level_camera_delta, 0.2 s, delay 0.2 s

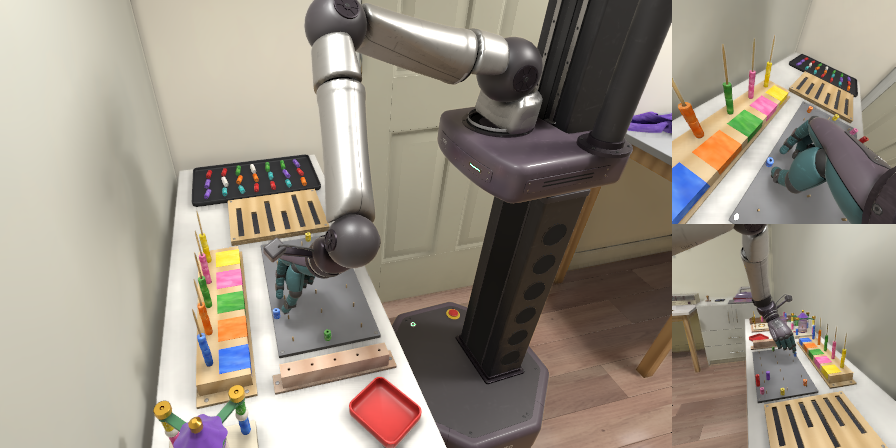R -102 571 554, -31 94 -13, -39 0 92, 12, tips 15 28 125, 15 66 126, 6 44 75, -10 40 66, -22 39 59. Base. Camera 611, -1 59 81, 100 1 0

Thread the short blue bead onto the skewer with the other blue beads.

R491512497500500500499t500500500i500500500m500499499r500500500l500500500 B500500500
